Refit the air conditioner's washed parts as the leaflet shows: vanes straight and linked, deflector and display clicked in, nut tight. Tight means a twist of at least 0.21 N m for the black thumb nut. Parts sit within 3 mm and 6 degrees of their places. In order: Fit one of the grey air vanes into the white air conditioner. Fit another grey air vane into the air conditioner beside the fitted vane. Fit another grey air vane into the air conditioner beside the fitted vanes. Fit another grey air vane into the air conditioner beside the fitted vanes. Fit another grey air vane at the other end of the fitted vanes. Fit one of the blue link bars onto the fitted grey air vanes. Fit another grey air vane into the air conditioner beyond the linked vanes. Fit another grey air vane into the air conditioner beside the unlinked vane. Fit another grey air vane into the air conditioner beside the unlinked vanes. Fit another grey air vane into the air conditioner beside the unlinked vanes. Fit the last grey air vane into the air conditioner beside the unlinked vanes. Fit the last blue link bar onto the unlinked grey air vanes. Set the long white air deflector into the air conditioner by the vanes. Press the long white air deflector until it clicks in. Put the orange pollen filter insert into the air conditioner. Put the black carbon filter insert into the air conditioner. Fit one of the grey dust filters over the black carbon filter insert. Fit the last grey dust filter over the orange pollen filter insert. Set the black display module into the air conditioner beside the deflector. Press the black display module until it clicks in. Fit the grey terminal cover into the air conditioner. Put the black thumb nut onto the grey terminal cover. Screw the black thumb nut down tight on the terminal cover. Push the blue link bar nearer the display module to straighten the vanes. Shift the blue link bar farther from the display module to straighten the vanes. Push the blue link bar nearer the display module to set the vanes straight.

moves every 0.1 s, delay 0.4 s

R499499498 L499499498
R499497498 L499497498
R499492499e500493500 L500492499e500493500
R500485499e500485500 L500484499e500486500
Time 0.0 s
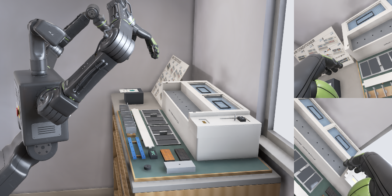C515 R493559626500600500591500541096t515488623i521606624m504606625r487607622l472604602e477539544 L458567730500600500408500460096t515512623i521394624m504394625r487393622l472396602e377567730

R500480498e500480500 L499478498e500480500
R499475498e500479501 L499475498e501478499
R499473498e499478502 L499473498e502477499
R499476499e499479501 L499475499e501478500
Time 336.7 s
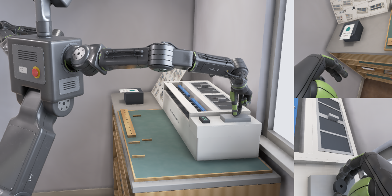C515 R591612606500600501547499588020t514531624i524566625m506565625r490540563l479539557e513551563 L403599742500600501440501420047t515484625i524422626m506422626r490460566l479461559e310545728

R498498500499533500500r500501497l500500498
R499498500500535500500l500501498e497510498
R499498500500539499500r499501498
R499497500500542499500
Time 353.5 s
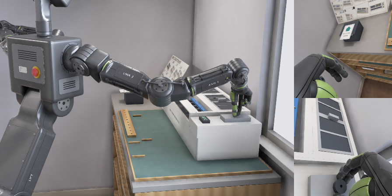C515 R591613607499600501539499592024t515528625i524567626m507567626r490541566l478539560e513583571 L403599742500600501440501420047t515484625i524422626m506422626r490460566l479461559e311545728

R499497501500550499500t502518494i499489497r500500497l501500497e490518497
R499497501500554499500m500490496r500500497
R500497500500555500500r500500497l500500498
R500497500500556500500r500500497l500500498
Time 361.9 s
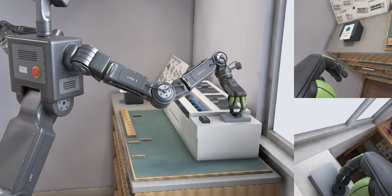C515 R591613607500600501554501416025t515525625i524565626m506565625r490542556l478542551e514592593 L403599742500600501440501420047t515484625i524422626m506422626r490460566l479461559e310545728

R498499501501451500500r500501504l500500503
R498498500501451500500l500500502
R498498500501450500500l500500502
R499498500501451499500r500500502
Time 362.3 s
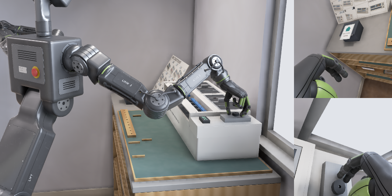C515 R591613606499600500598501482034t514522625i524571626m506571626r490540561l479540556e509596575 L403599742500600501440501420047t515484625i524422626m506422626r490460566l479461559e311545728

R499498499501452499500t500507500i500494500m500493500
R499498499501457499500t500511500m500489500
R499498499501463500500t500506500i500493500m500494500
R498498499501475500500t500505500i500499499m500501499
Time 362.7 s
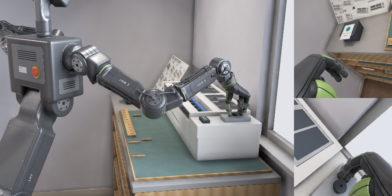C515 R590613606498600500586501551034t515522625i524571626m506571626r490541565l478539559e507593567 L403599742500600501440501420047t515484625i524422626m506422626r490460566l479461559e311545728

R497498501500502500500t500507498i499494499m500495498r500500499e499510508
R497498501500527500500t501517494i498490497m500489496r500500497l501500498e487532501
R497498500500541499500t502525490i498486496m500485494
R498498500500550499500t504526490i498486496m499485494r500500497l501501497
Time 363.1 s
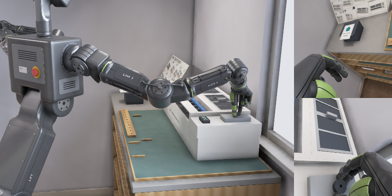C515 R591613607499600501542499591022t516529625i524567626m506565626r490541566l478540559e512584571 L403599742500600501440501420047t515484625i524422626m506422626r490460566l479461559e311545728

R498498500500554500500i498486495r500500497e488522502
R498498500500555500500t505525490l500500498
R499497500500545499500r500500497l500500498
R499497500500523499500t505522492i497488496m500486494l500500498
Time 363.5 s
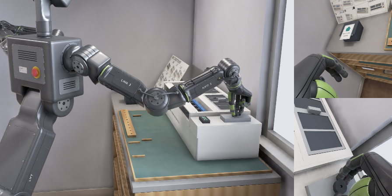C515 R591613607499600501575500566019t514531624i524565626m507565626r490541563l479540557e509593571 L403599742500600501440501420047t515484625i524422626m506422626r490460566l479461559e310545728

Rt505518494i498491497m501489495r499500497l500501498
R498497499500501500500t506521493i498490497m500488495l500501498
Rt506523491i498488496m500487494r500501498l500501498
Rt506526490i497487496m499485494r500501498l500501498
